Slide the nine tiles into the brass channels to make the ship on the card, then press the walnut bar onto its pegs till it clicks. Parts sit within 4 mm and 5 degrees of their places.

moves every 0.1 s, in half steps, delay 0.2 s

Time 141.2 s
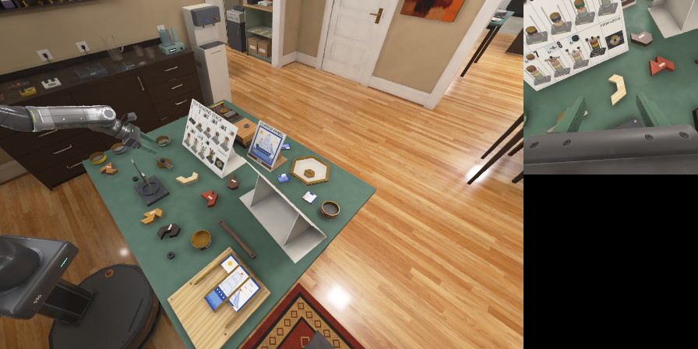C547 R372663443556579525541500409075e306560361

B470511485
B465513482
B461515480
B457516478
B453517476
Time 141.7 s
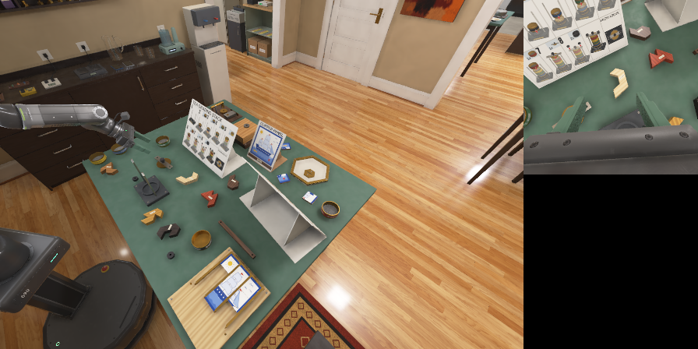C547 R364663444558579522535500406075e292560366

B449518474
B446520473
B444522472
B441523470
B438523468
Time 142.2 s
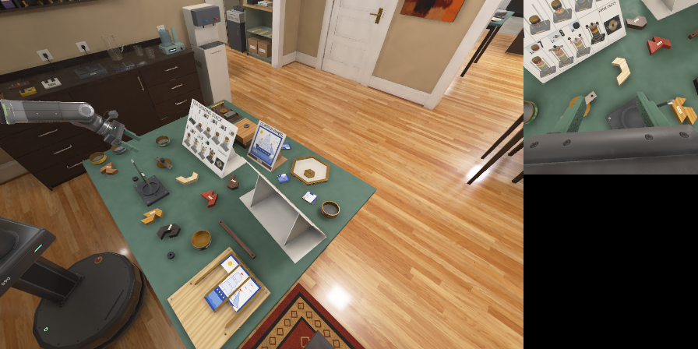C547 R350662447560579516526500403075e270560377

B436524467
B434525467
B433526466
B432526465
B431527464
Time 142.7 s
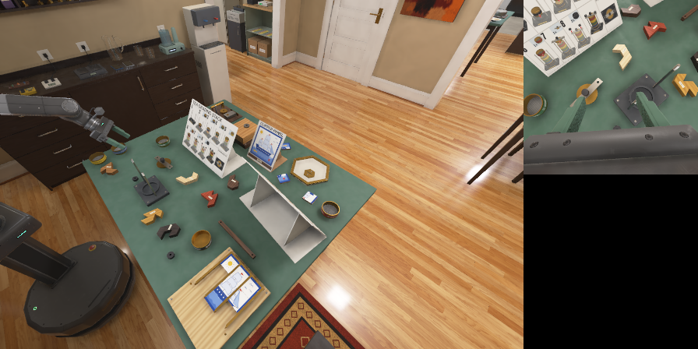C547 R332663453561579509514500401075e245560393

B430527464
B430527465
B430526465
B431526465
B432526465
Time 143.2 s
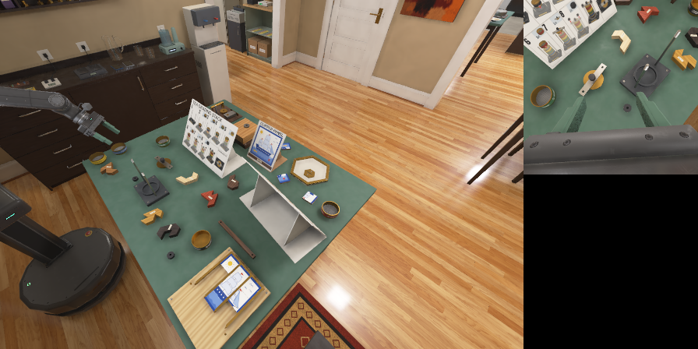C547 R314663462562579500501500400075e219560414

B433526465
B434526466
B436525468
B438523469
B440522470
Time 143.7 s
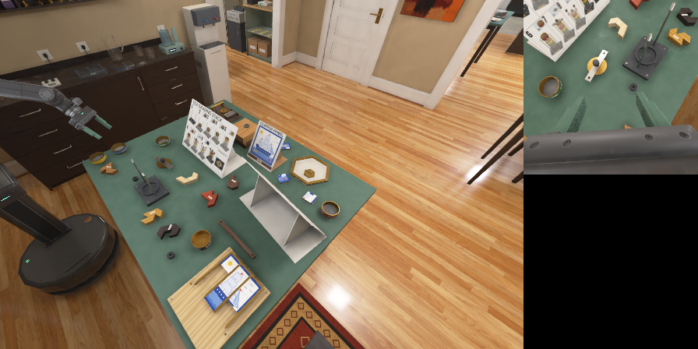C547 R298662472561579492488500401075e198560437

B443521471
B447520472
B450519474
B453518476
B457516478
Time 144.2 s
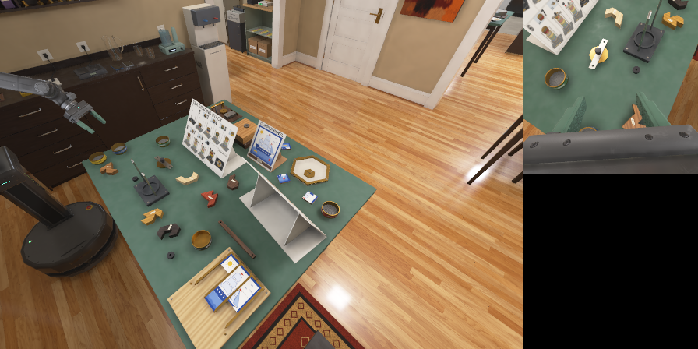C547 R285662483560579486477500403075e183560458

B461514480
B465513483
B469511485
B474509487
B479508489
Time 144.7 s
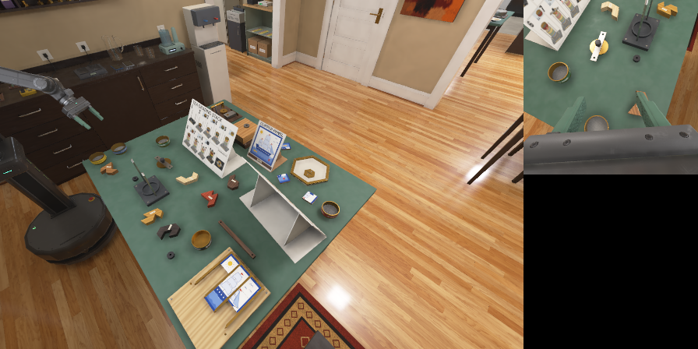C547 R277662491559579481469500405075e173560473

B484506491
B488504494
B493502497
B497501499
B498503498
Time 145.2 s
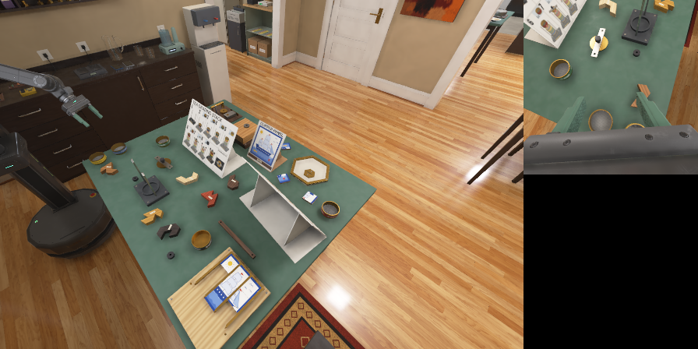C547 R274662495558579479466500406075e170560479

B496507497
B494511495
B491516494
B488520492
B486524490
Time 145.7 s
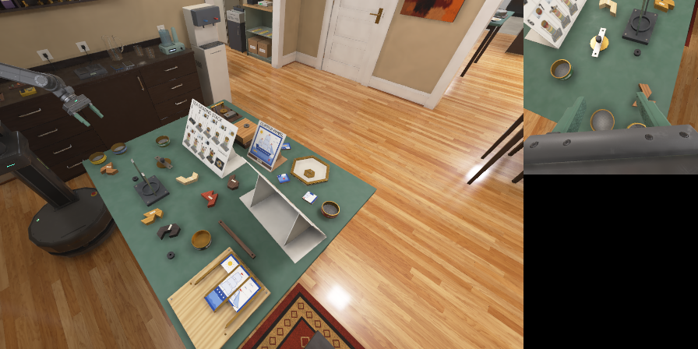C547 R276663496558579478465500406075e172560484

B484528488
B482532486
B480535484
B478539483
B476543482
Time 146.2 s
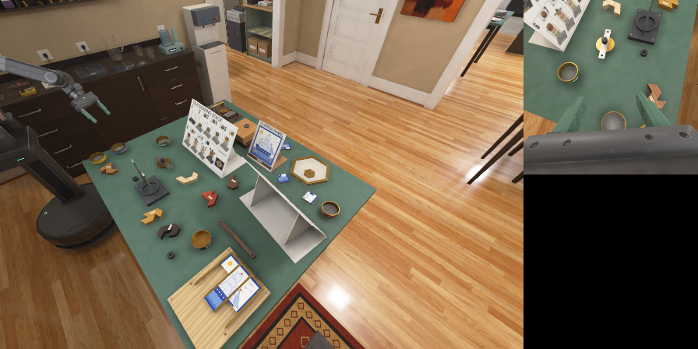C547 R282663505557579476461500408075e178560498

B474546481
B473549479
B471551478
B470554477
B469557476
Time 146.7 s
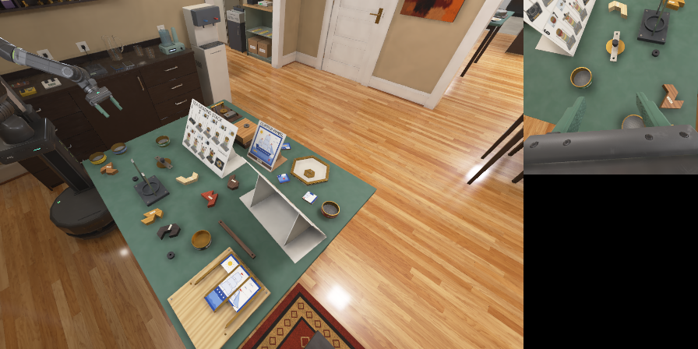C547 R294663518555579472454500411075e190560519

B468559475
B466560474
B465562473
B465564473
B464565473
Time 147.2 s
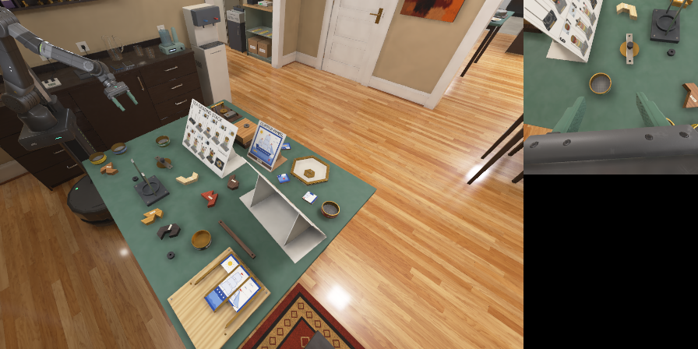C547 R310663534552579467446500416075e207560545

B464565472
B464565472
B464566472
B464566472
B464565472
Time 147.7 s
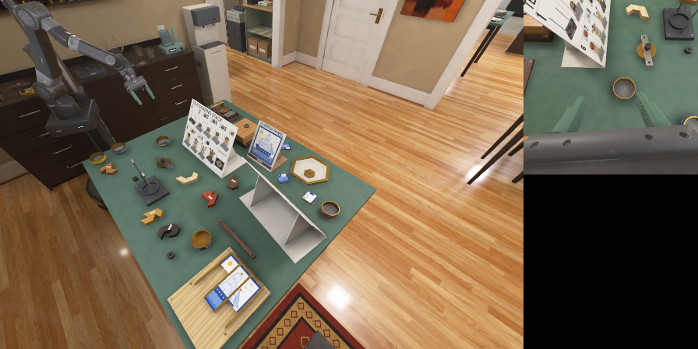C547 R329662550548579462438500422075e228560572

B464564472
B465563473
B466562474
B467560475
B467558475
